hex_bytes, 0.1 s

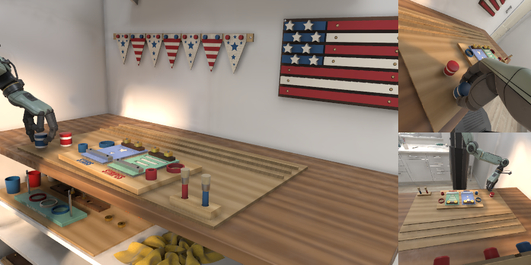R -535 327 1185, 0 100 0, 99 0 -15, 33, tips 19 30 148, 31 81 150, 8 82 149, -13 49 73. Base. Camera 380, 0 24 97, 100 -2 0

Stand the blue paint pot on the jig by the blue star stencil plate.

8047FE7CD800800800D77800800800800800800800800800800800800800800800
